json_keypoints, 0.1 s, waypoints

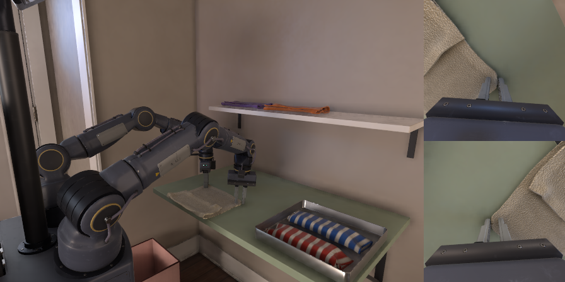R 652 -97 14, -4 4 -100, -70 71 6, 17. L 660 126 14, -4 -4 -100, 71 70 -6, 17. Base. Camera -97 -786 489, 64 74 -22, 75 -66 -1
{"right": {"points": [656.4, -101.8, 134.2, 664.8, -110.0, 13.3, 638.8, -83.8, 15.4]}, "left": {"points": [664.9, 131.4, 134.2, 672.8, 139.4, 13.3, 646.9, 113.6, 15.5]}, "base": [0.0, 0.0, 0.000]}

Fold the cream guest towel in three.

{"right": {"points": [654.2, -100.5, 130.3, 662.6, -108.4, 9.5, 637.4, -83.2, 11.4]}, "left": {"points": [663.1, 129.2, 132.2, 670.9, 137.5, 11.4, 645.3, 112.0, 13.4]}, "base": [0.4, 0.0, 0.000]}
